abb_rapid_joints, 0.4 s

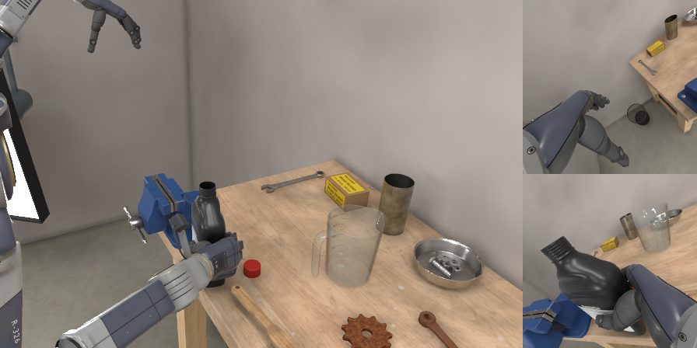R joints 87 14 -118 87 60 -14 24, 472 32 965, 16 90 -41, 99 -17 1, 51, tips 15 9 125, 21 75 125, 4 75 124, -12 75 121, -28 74 110. L joints 82 74 -41 82 71 -97 -14, 431 535 1263, 0 0 -100, -100 0 0, 96, tips 15 12 123, 21 -106 124, 4 -106 125, -13 -107 122, -28 -104 102. Torso joints 736. Camera 139 -725 1599, 44 75 -49, 87 -49 4
T_ROB_R: MoveAbsJ [87.0,14.2,-118.1,86.9,60.1,-14.0,24.3], vmax, fine, tool0;
T_ROB_R: g_MoveTo 51.4;
T_ROB_R: Set_thumb [15.4,8.6,124.6];
T_ROB_R: Set_index [21.2,74.6,125.1];
T_ROB_R: Set_middle [4.1,75.3,124.4];
T_ROB_R: Set_ring [-12.4,75.2,121.1];
T_ROB_R: Set_little [-27.9,73.8,109.5];
T_ROB_L: MoveAbsJ [81.6,74.3,-40.9,81.6,71.0,-97.3,-14.3], vmax, fine, tool0;
T_ROB_L: g_MoveTo 96.0;
T_ROB_L: Set_thumb [15.0,12.0,123.1];
T_ROB_L: Set_index [21.1,-105.7,124.2];
T_ROB_L: Set_middle [4.0,-106.2,125.3];
T_ROB_L: Set_ring [-12.5,-106.9,121.5];
T_ROB_L: Set_little [-28.1,-104.4,102.2];
Set_torso [735.7];

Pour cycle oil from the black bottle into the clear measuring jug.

T_ROB_R: MoveAbsJ [86.9,14.2,-117.8,86.8,60.3,-14.0,24.2], vmax, fine, tool0;
T_ROB_R: g_MoveTo 34.8;
T_ROB_R: Set_thumb [17.4,48.6,115.6];
T_ROB_R: Set_index [20.1,49.5,119.1];
T_ROB_R: Set_middle [4.1,63.1,122.4];
T_ROB_R: Set_ring [-12.3,71.0,120.5];
T_ROB_R: Set_little [-26.9,71.8,109.5];
T_ROB_L: MoveAbsJ [81.5,74.3,-40.9,81.6,70.9,-97.3,-14.2], vmax, fine, tool0;
